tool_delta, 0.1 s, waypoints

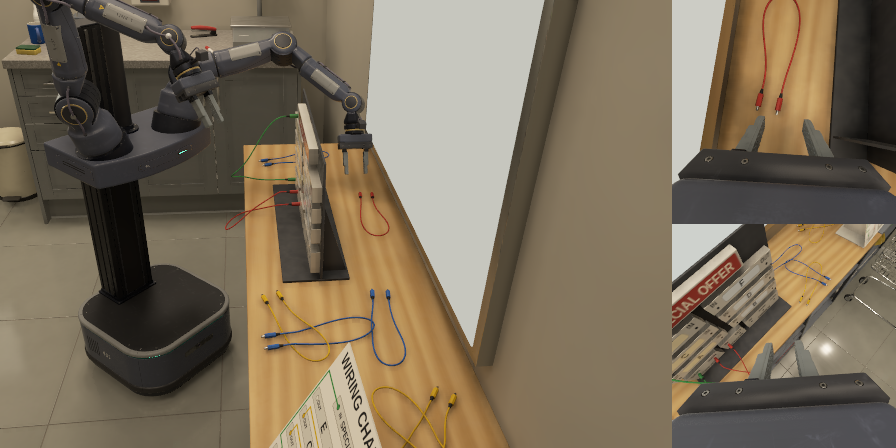R -295 574 1464, 48 81 -34, -58 0 -81, 30. L 102 873 1821, 7 88 -46, -99 0 -16, 54. Base. Camera 950, 2 51 86, 100 -4 0

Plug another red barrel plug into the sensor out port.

R500500500 L498498503500499500500 B500500499
